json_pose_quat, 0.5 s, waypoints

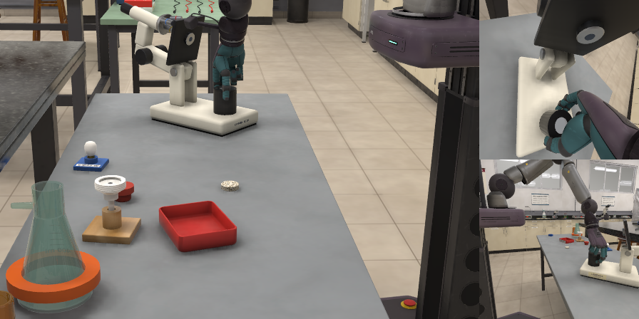R 439 -248 80, -2 31 -95, 2 -95 -31, 51, tips 20 12 124, 23 78 125, 6 78 125, -10 40 63, -21 39 57. Camera 786 1499 529, -20 -92 -33, -98 21 1
{"arm": {"position": [0.439, -0.248, 0.080], "rotation": [0.155, -0.988, -0.012, 0.007], "gripper": 0.051, "thumb": [0.020, 0.012, 0.124], "index": [0.023, 0.078, 0.125], "middle": [0.006, 0.078, 0.125], "ring": [-0.010, 0.040, 0.063], "little": [-0.021, 0.039, 0.057]}}

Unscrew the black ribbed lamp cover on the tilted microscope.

{"arm": {"position": [0.441, -0.244, 0.080], "rotation": [0.126, -0.776, -0.610, 0.098], "gripper": 0.036, "thumb": [0.016, 0.053, 0.112], "index": [0.021, 0.054, 0.119], "middle": [0.006, 0.055, 0.118], "ring": [-0.010, 0.040, 0.058], "little": [-0.021, 0.039, 0.054]}}
